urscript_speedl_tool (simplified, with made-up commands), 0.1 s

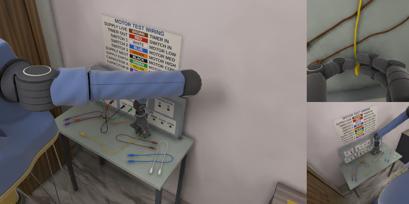R -35 1170 1176, 6 100 6, -66 -1 75, 2, tips 0 -15 158, 15 5 159, -15 14 161. Camera 1178, 2 61 79, 100 -3 0

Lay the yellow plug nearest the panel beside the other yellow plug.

speedl(in_tool([0.011, -0.004, -0.080, 0.00, 0.00, 0.00]), a=5)
rq_move(255)
set_thumb([0.000, 0.000, 0.000])
set_index([0.000, 0.000, 0.000])
set_middle([0.000, 0.000, 0.000])
